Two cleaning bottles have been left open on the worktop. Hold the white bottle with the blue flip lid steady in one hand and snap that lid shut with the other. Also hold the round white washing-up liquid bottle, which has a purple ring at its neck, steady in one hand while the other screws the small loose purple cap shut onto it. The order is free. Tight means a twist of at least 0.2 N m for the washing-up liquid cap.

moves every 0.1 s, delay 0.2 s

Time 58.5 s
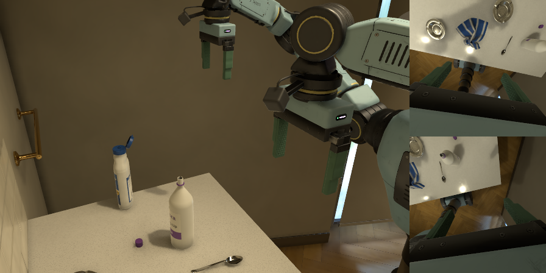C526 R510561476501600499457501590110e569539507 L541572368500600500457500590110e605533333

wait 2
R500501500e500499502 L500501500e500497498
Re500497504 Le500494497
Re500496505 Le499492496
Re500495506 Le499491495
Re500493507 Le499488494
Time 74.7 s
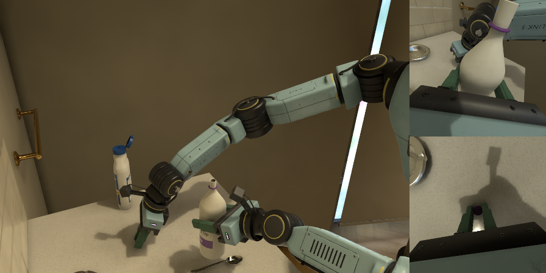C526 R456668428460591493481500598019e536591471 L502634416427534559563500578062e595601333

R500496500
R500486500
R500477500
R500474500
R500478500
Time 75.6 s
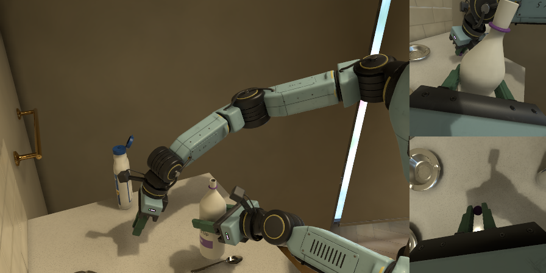C526 R456657427460591493481500598019e535586476 L502634416427534559563500578062e595601333

R523462492500491500500
R527454492500489500500
R528455491500488499500
R528456490500489499500
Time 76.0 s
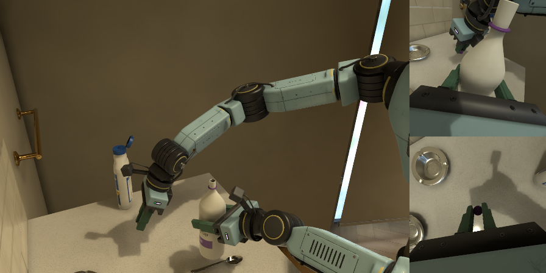C526 R463646425460591489472499596019e536580485 L502634416427534559563500578062e595601333

R527456490500489499500
R527456491500489499500
R528456491500488500500
R528457491500488500500
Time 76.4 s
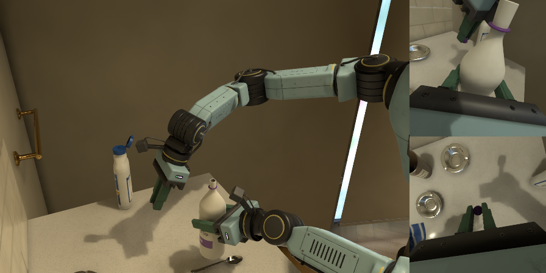C526 R475626421463591483456500590019e538572493 L502634416427534559563500578062e595601333

R529458490500489499500
R533462489500489499500
R536469488500489500500
R538478488500489500500
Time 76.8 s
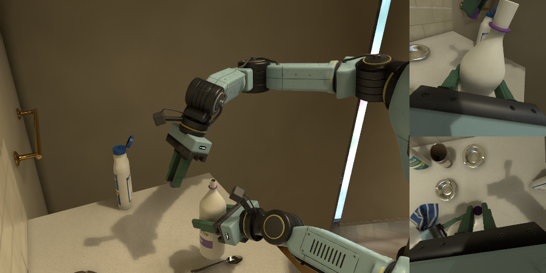C526 R487608417467591476442500581019e539566497 L502634416427534559563500578062e595601333

R537486488500490499500
R529496490500493499500
R519504493500496499500
R510505497500498500500
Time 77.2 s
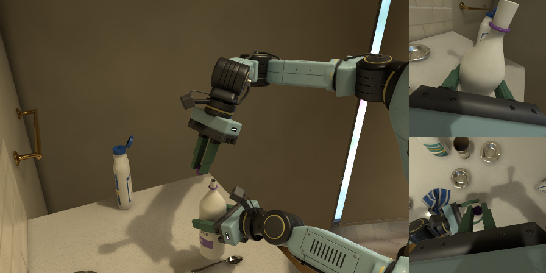C526 R503599412471591472430500571019e540564499 L502634416427534559563500578062e595601333

R503502499500499500500
hold
hold
R502504500
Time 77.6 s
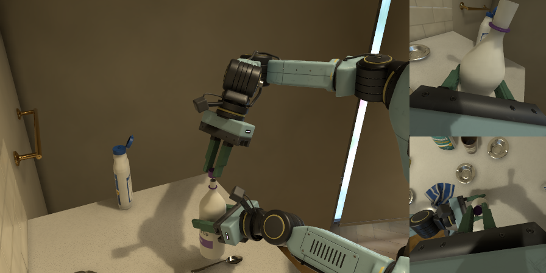C526 R507601411472591471428500569019e540565499 L502634416427534559563500578062e595601333

R503507501
R502506500
R499504499
R498503498
